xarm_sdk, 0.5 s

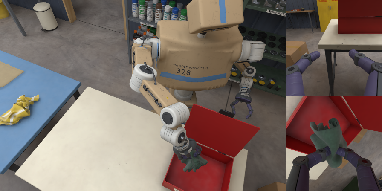R 517 -54 240, 1 48 -88, -27 85 46, 3, tips 0 -11 143, 0 8 143. L 201 311 73, 93 -33 -17, -33 -94 1, 58, tips 0 38 146, 0 -37 147. Base. Camera 785 -263 1025, -60 -1 -80, -3 100 1
right.set_servo_cartesian([517.2, -53.5, 240.2, 152.6, 8.0, -166.4])
right.set_gripper_position(17)
right.move_thumb(0.0, -10.9, 143.5)
right.move_index(0.0, 8.2, 143.4)
left.set_servo_cartesian([200.6, 311.2, 73.4, 175.6, -80.2, -15.0])
left.set_gripper_position(392)
left.move_thumb(0.0, 38.0, 145.7)
left.move_index(0.0, -36.8, 146.5)
base.move(0.0, 0.0, 0.0)

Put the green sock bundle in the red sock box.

right.set_servo_cartesian([517.2, -50.5, 241.2, 152.7, 8.0, -166.5])
right.set_gripper_position(0)
right.move_thumb(0.0, 13.6, 129.3)
right.move_index(0.0, -26.5, 119.5)
left.set_servo_cartesian([199.7, 313.2, 72.9, 174.5, -80.3, -14.1])
left.set_gripper_position(394)
left.move_thumb(0.0, 38.8, 145.6)
left.move_index(0.0, -37.5, 146.1)
base.move(4.6, 78.2, 4.2)
